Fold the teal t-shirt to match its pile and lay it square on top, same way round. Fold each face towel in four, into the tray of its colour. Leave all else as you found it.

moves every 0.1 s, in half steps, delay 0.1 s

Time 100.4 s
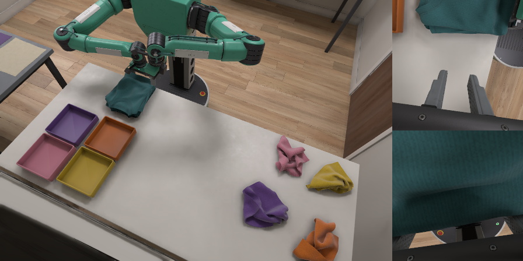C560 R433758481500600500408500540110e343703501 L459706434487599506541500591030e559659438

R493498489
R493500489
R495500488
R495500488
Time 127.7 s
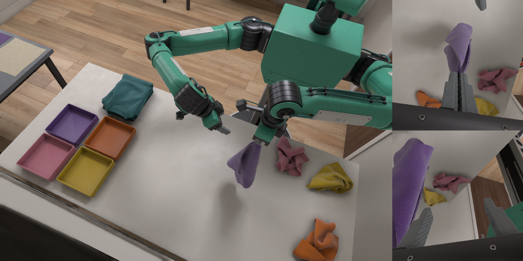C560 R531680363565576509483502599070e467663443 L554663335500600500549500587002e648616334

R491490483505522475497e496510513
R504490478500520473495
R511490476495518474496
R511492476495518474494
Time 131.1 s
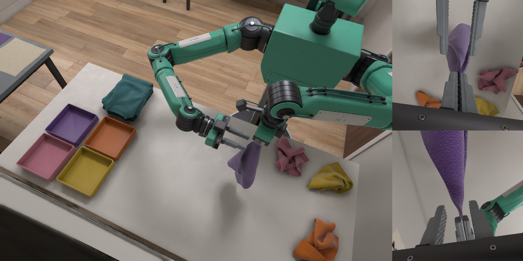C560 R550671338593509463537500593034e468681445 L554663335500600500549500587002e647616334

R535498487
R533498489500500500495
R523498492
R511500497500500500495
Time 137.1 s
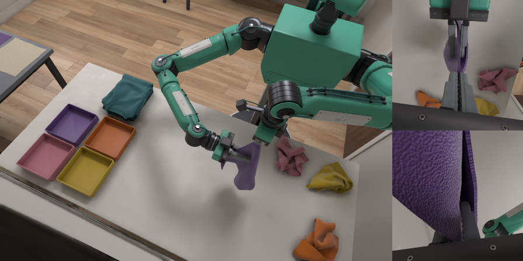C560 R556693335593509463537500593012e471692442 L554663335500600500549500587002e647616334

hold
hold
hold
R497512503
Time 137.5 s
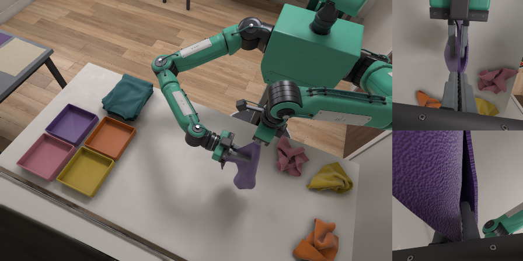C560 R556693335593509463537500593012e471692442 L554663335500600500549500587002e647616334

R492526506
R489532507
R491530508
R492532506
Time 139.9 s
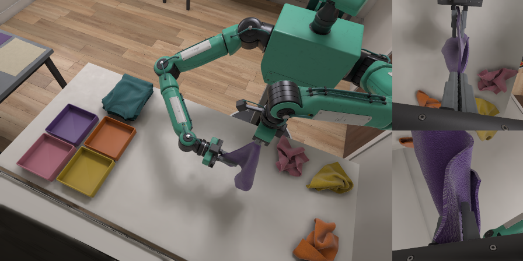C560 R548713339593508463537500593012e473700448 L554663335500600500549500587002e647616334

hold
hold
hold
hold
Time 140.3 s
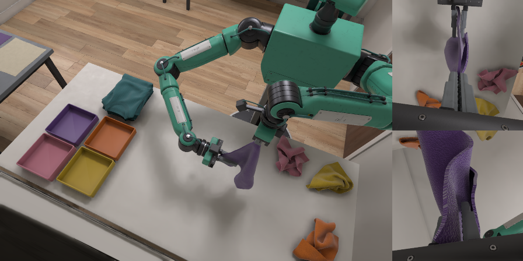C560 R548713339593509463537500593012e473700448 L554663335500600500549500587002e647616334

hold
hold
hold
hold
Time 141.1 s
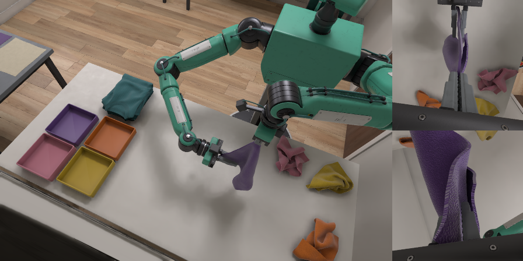C560 R548714339593509463537500593012e473700448 L554663335500600500549500587002e647616334

hold
hold
hold
hold
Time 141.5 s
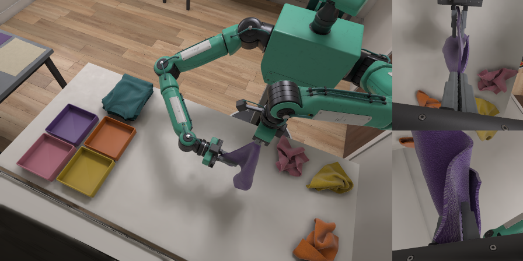C560 R548713339593508463537500593012e473700448 L554663335500600500549500587002e647616334

hold
hold
hold
hold
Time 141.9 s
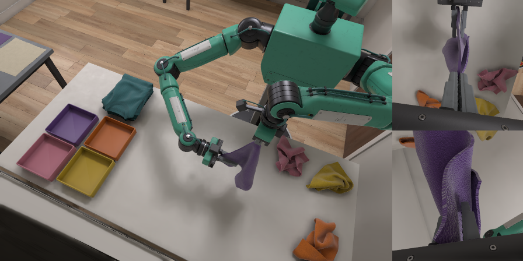C560 R548713339593508463537500593012e473700448 L554663335500600500549500587002e647616334

hold
hold
hold
hold
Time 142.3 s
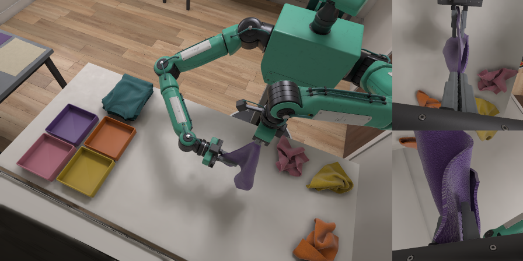C560 R548713339593508463537500593012e473700448 L554663335500600500549500587002e647616334

hold
hold
R492504506503500509500
R482508511506500516500
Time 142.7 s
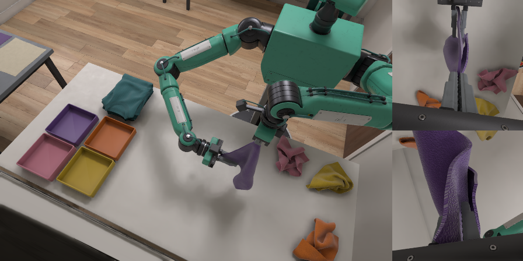C560 R548714339592511463537500593012e472699449 L554663335500600500549500587002e647616334

R476506512507500519500
R478508512509500519500
R478508512509500519500
R477508514507500519500
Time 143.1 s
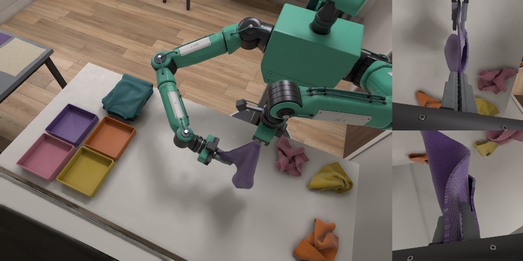C560 R542716341590525464537500593012e469692451 L554663335500600500549500587002e647616334

R475508513506500521500
R478508512507500519500
R488502507505500512500
hold
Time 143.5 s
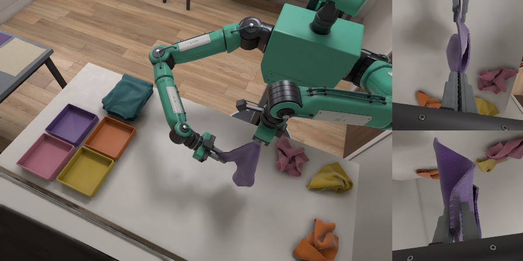C560 R538718343586537465537500593012e468687452 L554663335500600500549500587002e648616334

hold
hold
hold
hold
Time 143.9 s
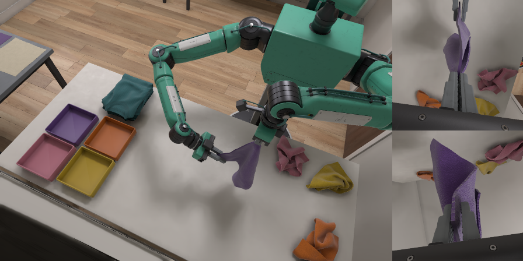C560 R538718343586538465537500593012e468687452 L554663335500600500549500587002e648616334

hold
hold
hold
hold
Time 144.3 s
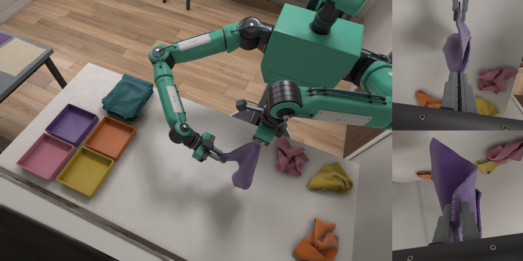C560 R538718343586538465537500593012e468687452 L554663335500600500549500587002e648616334

hold
hold
hold
hold
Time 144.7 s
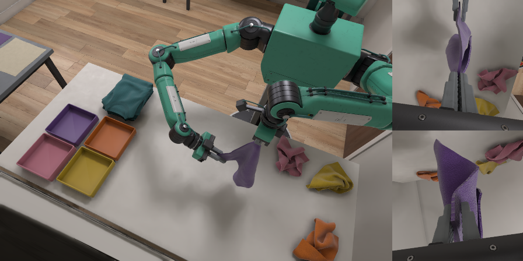C560 R538718343586538465537500593012e468687452 L554663335500600500549500587002e648616334

hold
hold
hold
hold
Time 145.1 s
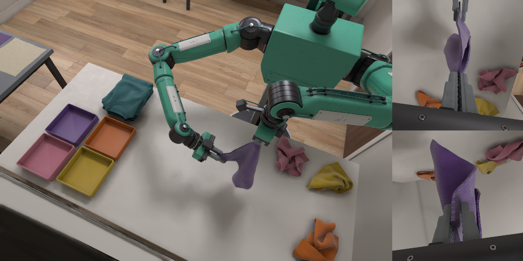C560 R538718343586538465537500593012e468687452 L554663335500600500549500587002e648616334

hold
hold
hold
hold
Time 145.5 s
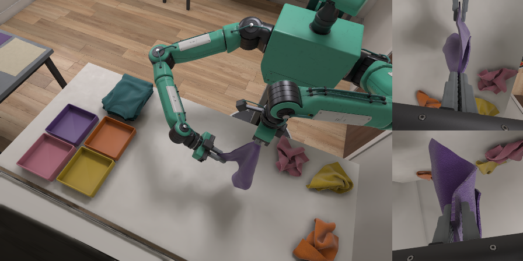C560 R538718343586538465537500593012e468687452 L554663335500600500549500587002e648616334

hold
hold
hold
hold
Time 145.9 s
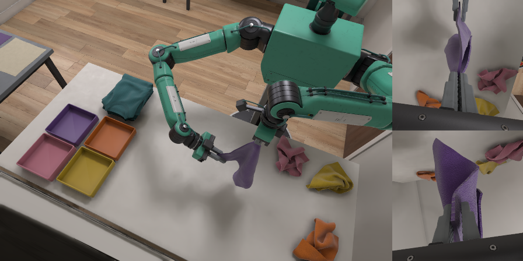C560 R538718343586538465537500593012e468687452 L554663335500600500549500587002e648616334

hold
hold
hold
hold
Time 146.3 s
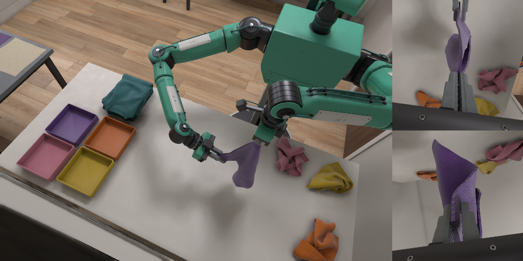C560 R538718343586538465537500593012e468687452 L554663335500600500549500587002e648616334

hold
hold
hold
hold
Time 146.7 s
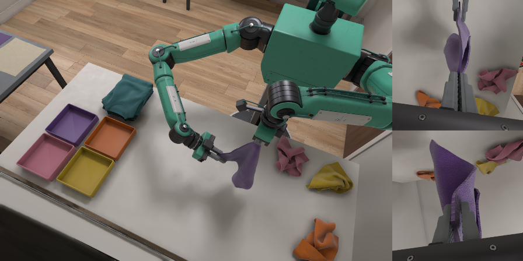C560 R538718343586538465537500593012e468687452 L554663335500600500549500587002e648616334

hold
hold
hold
hold
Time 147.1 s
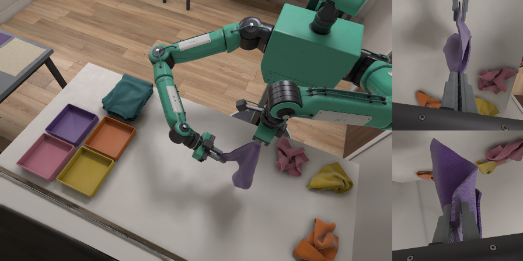C560 R538718343586538465537500593012e468687452 L554663335500600500549500587002e648616334

hold
R497498503
R494496507500500500497
R494496505500500500504
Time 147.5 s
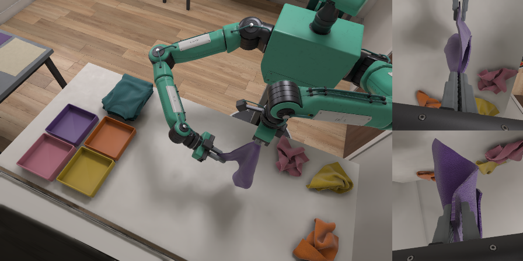C560 R537718344586538465537500593008e467686453 L554663335500600500549500587002e648616334

R499498502500500500504
R504498501500500500504
R504498501500500500504
hold
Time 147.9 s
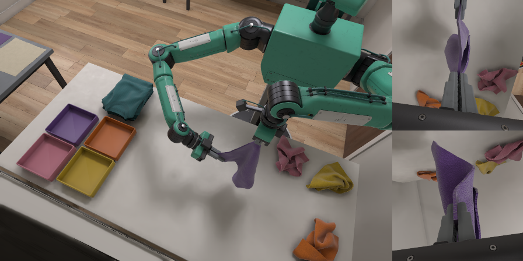C560 R536718344586538465537500593003e467687453 L554663335500600500549500587002e648616334

hold
hold
hold
hold
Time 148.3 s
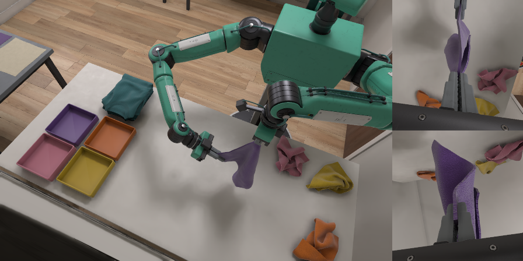C560 R536718344586537465537500593003e467687453 L554663335500600500549500587002e648616334

hold
hold
hold
R500492508503500505500 L509496505501498504500
R497484518503500511500 L516494509502498507500
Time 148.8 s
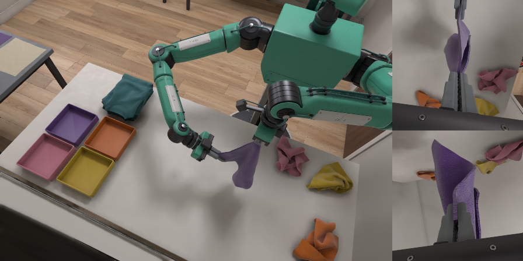C560 R536718345586539466537500593003e467686454 L555663336499600501548500588002e648616334

R493478523504500514500 L521492513504498507500
R490476526506500516500 L523494513503498509500
R486474527508500517500 L521496513505498510500
R485472529509500519500 L523498513507496511500
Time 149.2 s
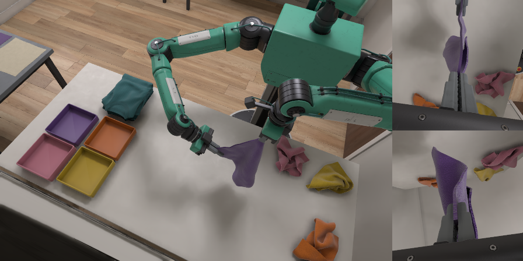C560 R533712350580551467538500593003e465679458 L559662338492600504547500588002e656617331

R485472531509500519500 L525500516507496512500
R486470533508500521500 L526502516507498512500
R485468535510500522500 L526504516507498512500
R483468535510502524500 L526508518507498512500
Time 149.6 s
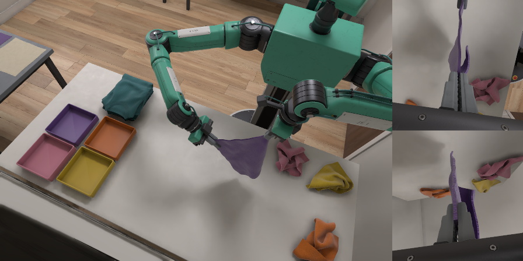C560 R529706357571565471538500592003e464672462 L564663341483598508545500589002e665619328

R483472535510502524500 L525512520506498514500
R485472535510500524500 L523516521508498515500e543518488
R488472534510500524500 L523520521508496515500
R490474535510500524500 L521524521509498513500
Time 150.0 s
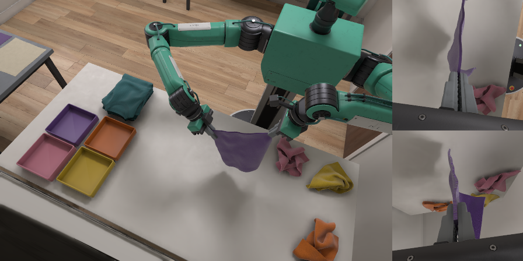C560 R526702364560576475539500592003e463666466 L568667345474596512543500590002e674623325

R490478535510500524500 L519526520507498512500
R490480533510500522500 L519530520506498514500
R493480531510500522500e501474498 L517532522506498514500
R495482530510502522500 L515534521506498514500
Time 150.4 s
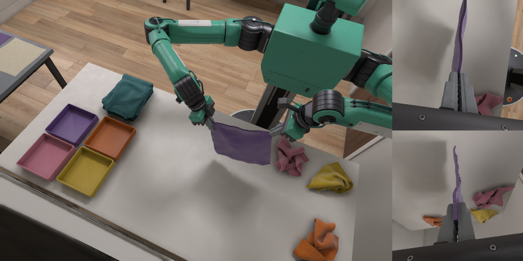C560 R524698370546586480539500592003e463661467 L571673349464592516542500591002e682629323

R496484528508502521500 L513534520507496512500
R496486526509500519500 L511532520505498512500
R497488524509500517500 L509530519505498510500e523524494
R500488521508500517500 L509530519505498510500e518520497
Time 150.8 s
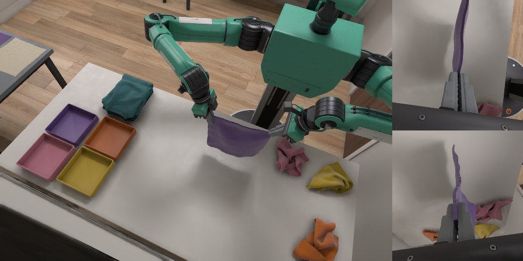C560 R522695376532594486540500592003e464658466 L573681354455587520541500591002e687635322

R501490519506500514500 L508526517503498509500
R501490517505500512500 L506522514502498507500
R502494509504500507500 L504512507
L503504503501500502500
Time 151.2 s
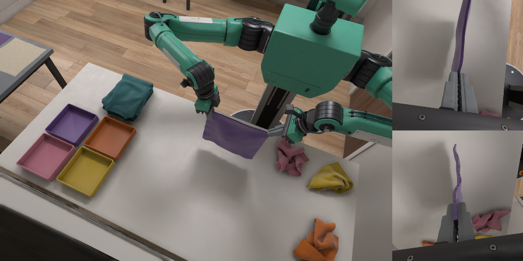C560 R522694379525596489540500592003e464656465 L574686356452585521540500592002e690638321

hold
hold
R503498503
hold
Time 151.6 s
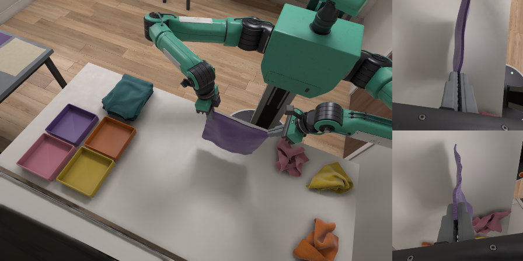C560 R522694379525596490540500592003e464656465 L574686356451585521540500592002e690639321

hold
hold
hold
hold
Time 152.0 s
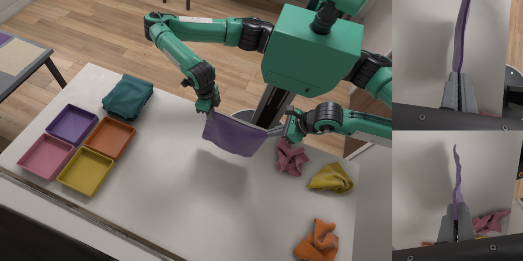C560 R522694379525596489540500592003e464656465 L574686356451585521540500592002e690639321

hold
hold
hold
hold
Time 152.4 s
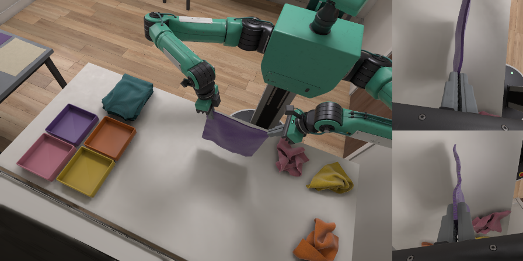C560 R522694379525596489540500592003e464656465 L574686356451585521540500592002e690639321

hold
hold
hold
hold
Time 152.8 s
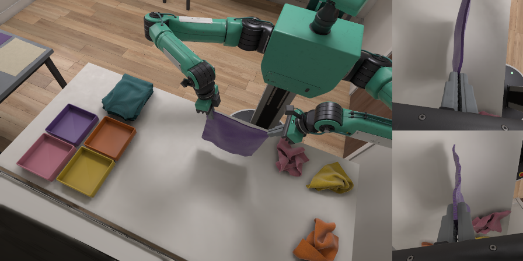C560 R522694379525596489540500592003e464656465 L574686356451585521540500592002e690639321

hold
hold
hold
hold
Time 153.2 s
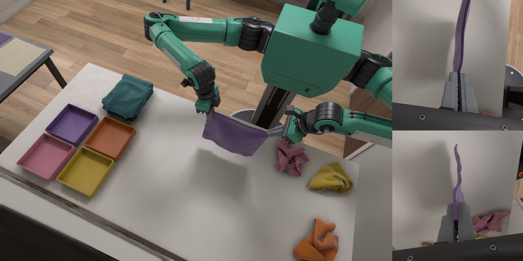C560 R522694379525596489540500592003e464656465 L574686356451585521540500592002e690639321

hold
hold
hold
hold
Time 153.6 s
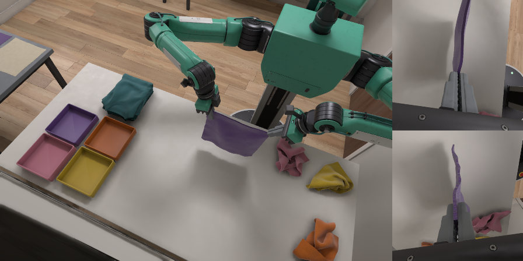C560 R522694379525596489540500592003e464656465 L574686356451585521540500592002e690639321

hold
hold
hold
hold
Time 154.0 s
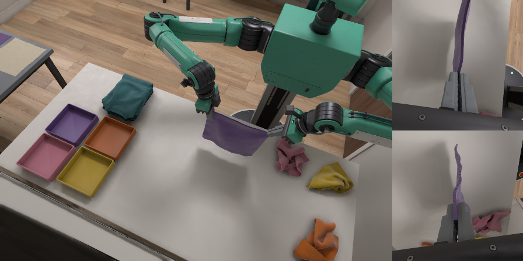C560 R522694379525596489540500592003e464656465 L574686356451585521540500592002e690639321

hold
hold
hold
hold
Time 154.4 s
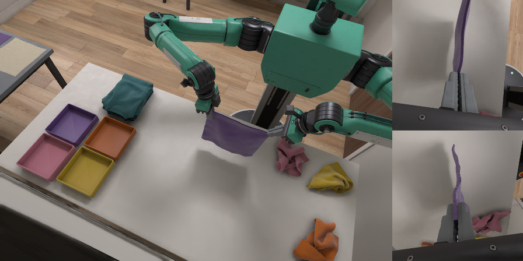C560 R522694379525596489540500592003e464656465 L574686356451585521540500592002e690639321

R501510498 L501510498
R499524496 L499524496
R500532494 L499532496
R500530494 L500530494
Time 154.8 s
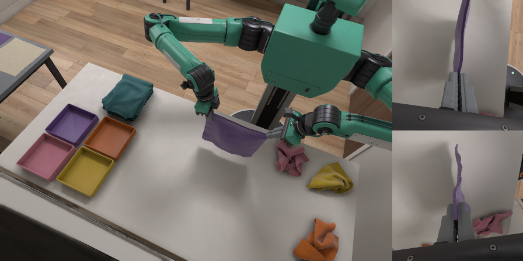C560 R522698378525596490540499592003e464657464 L573690355451585521540500592002e690641320

R497524491500500500500 L497526489
R496520486502500499500 L494520484502500499500
R495520482504502499500 L493518481505500497500
R493518481504502499500 L494520479505498497500e488514497
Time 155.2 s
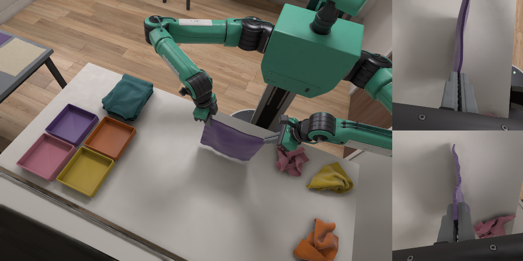C560 R520703375526596491540498591003e464659462 L572695352452585523540498592002e689645319

R493518481504500499500 L494520479504498499500e490514497
R493520481503500497500 L494518479504500499500e490514497
R491526474505500497500 L491526474505500497500e489524495
R487532467505500497500 L486532464505500497500e485530494
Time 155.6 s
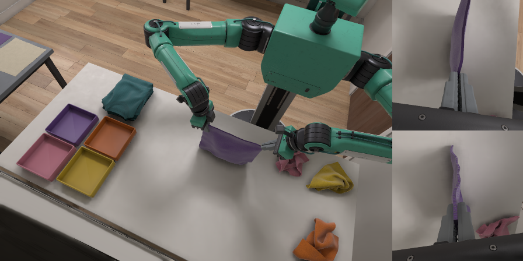C560 R518708370528596494540494591003e464661458 L570700347454585526540494591002e687648319

R486536462507500498500 L483536459505500497500
R484536462507500498500 L485538458507498498500
R484534462507500498500 L485536460507498498500
R486536462505500497500 L485536460505500497500
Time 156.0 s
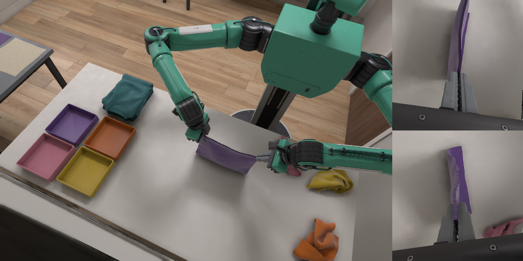C560 R514717361530595500540487591003e465663449 L565709337456584531540488591002e683655318

R486536462505500497500 L485536460505500497500
R484536462505500497500e511508455 L485536460507500498500e471528498
R486534462506500500500e514510454 L484534462507500498500
R486532462506502500500e514514452 L485536460505498497500
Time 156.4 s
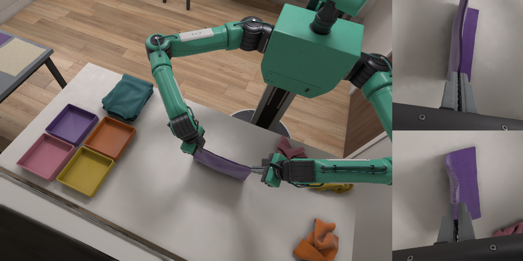C560 R511724353532595504539483590003e467666441 L562716329457584534540483590002e678661317

R486536464507502498500e516516453 L485536460505498497500
R484536462505500497500 L485538460505500497500
R486528462502500499500 L484528462504500499500
R486530464502500499500 L487530465
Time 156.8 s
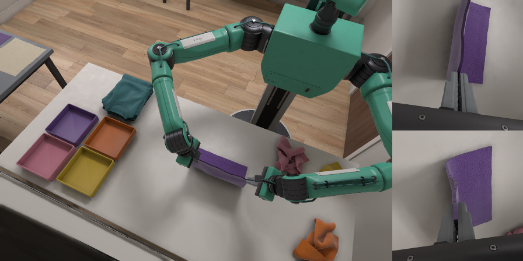C560 R507732345533594507539479589003e470669432 L558724321459583538539479590002e672667317

R485526466 L488526463502498499500
R487526465502500501500 L486526464
R486524464502500501500 L486526464
R486526464 L486526464500500500500
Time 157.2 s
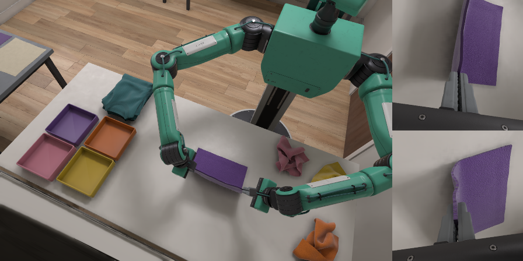C560 R503739336534594509539477589003e474672424 L554731312459583538539477589002e666672318

R486526464502500501500 L486528462502500499500
R487526465502500501500 L486526464e453520509
R486524464502500499500 L486526464e453514509
R485526466 L486526464502500501500
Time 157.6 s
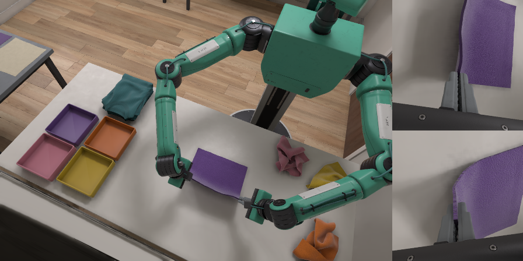C560 R500744329535593511539475589003e479676416 L551736305460582540539476589002e658676320

R487526467502500501500 L486526464502500499500
R488524469 L487524467
R494512479 L494516479
hold
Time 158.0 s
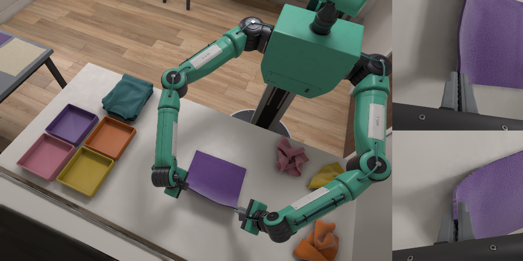C560 R497749323535593512539474588003e485679408 L548742298460582541539474589002e649679323

hold
hold
hold
hold
